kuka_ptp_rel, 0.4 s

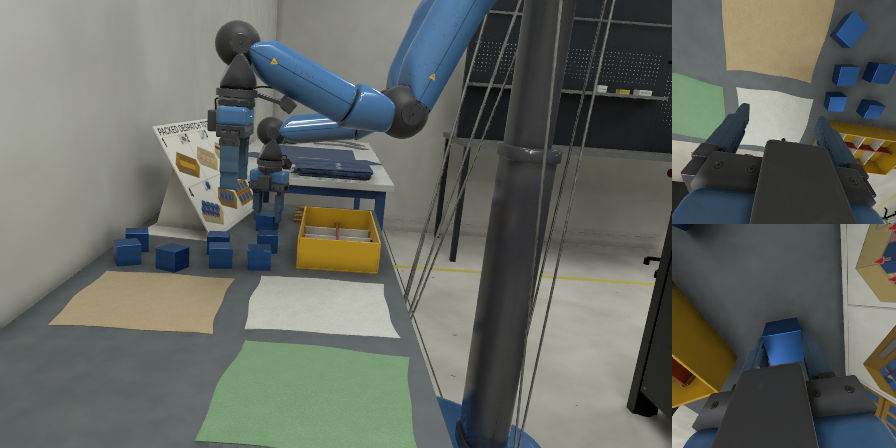R joints -12 13 69 0 -82 -64, 499 -125 839, 0 0 -100, 97 -24 0, 48. L joints 16 17 96 0 -114 -16, 511 342 1021, 0 0 -100, 0 -100 0, 94. Torso joints 822. Base. Camera 347 1302 1193, -2 -97 -25, -100 0 7

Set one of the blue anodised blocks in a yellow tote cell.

R: PTP_REL {A1 -0.01, A2 -0.13, A3 0.79, A4 0.02, A5 -0.72, A6 0.01}
R: GRIP(37.7)
L: PTP_REL {A1 0.02, A2 -0.03, A3 0.05, A4 0.01, A5 0.00, A6 -0.02}
